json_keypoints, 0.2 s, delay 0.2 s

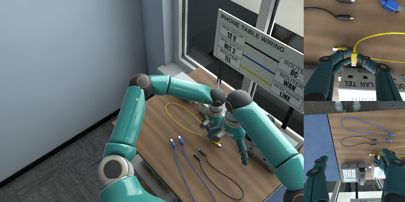R 436 56 280, 0 0 -100, 0 100 0, 126, tips 0 -75 146, 12 74 147, -12 74 147. L 567 235 48, 0 0 -100, -2 100 0, 9, tips 0 13 145, 12 -13 146, -12 -13 146. Base. Camera -64 -253 1175, 37 54 -76, 78 -62 -7
{"right": {"points": [435.7, 56.1, 399.6, 435.7, -16.9, 279.6, 435.7, 129.2, 279.6], "thumb": [0.0, -74.9, 145.6], "index": [11.5, 73.6, 146.7], "middle": [-11.5, 73.6, 146.7]}, "left": {"points": [567.5, 235.0, 167.8, 566.9, 249.1, 47.7, 567.5, 219.9, 47.8], "thumb": [0.0, 13.1, 144.6], "index": [11.5, -13.2, 146.0], "middle": [-11.5, -13.1, 145.9]}, "base": [0.0, 0.0, 0.000]}

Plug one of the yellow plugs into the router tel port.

{"right": {"points": [435.8, 56.0, 399.6, 435.8, -17.0, 279.5, 435.7, 129.1, 279.6]}, "left": {"points": [584.8, 232.7, 167.8, 584.7, 240.7, 47.7, 585.0, 220.7, 48.0], "thumb": [0.0, -7.0, 134.6], "index": [11.5, 4.1, 138.3], "middle": [-11.5, 4.1, 138.3]}}
